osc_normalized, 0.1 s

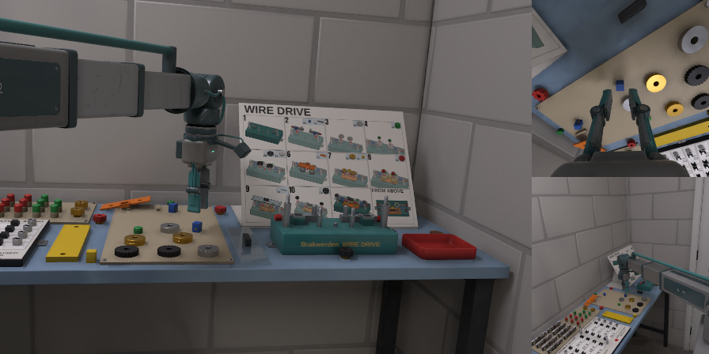R 677 -395 61, 0 0 -100, -88 47 0, 27. Base. Camera -416 -306 331, 96 -20 -19, -19 -98 6

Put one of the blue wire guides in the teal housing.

[0.000, 0.001, -0.045, 0.000, 0.000, 0.000, 0.43, 0.000, 0.000, 0.000]
